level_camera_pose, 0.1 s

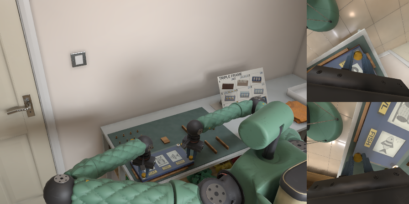R 232 1125 1205, 0 100 1, -87 -1 50, 25. L -35 1125 1068, -1 100 0, -96 -1 28, 25. Base. Camera 1188, 1 53 85, 100 -1 0
R558781551500600501413499550025 L491781517499600500404499528025 B500500500

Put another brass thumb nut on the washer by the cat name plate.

R558781551500600500418500557015 L492781517500600500407500537016
